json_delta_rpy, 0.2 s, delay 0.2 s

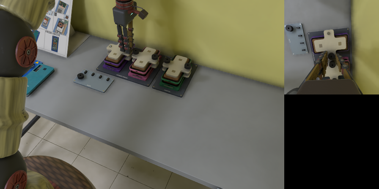R 719 215 90, 0 0 -100, 100 7 0, 31. Base. Camera 23 -338 744, 56 39 -73, 56 -83 -2

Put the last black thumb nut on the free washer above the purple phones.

{"arm": {"position": {"x": -22.1, "y": 12.8, "z": 7.8}}}
